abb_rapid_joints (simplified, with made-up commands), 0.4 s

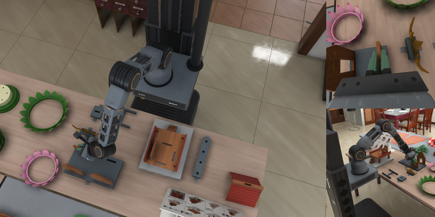R joints 8 49 94 111 -54 134, 546 -215 790, 1 -77 -64, -100 -1 0, 7. Torso joints 421. Base. Camera 824 280 2065, -42 -14 -90, -31 95 0
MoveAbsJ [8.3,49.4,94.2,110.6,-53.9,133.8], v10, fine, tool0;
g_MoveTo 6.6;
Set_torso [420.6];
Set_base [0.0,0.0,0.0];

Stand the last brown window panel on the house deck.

MoveAbsJ [8.0,42.3,97.7,111.3,-53.6,128.9], v150, fine, tool0;
g_MoveTo 0.0;
Set_base [0.1,0.0,0.0];
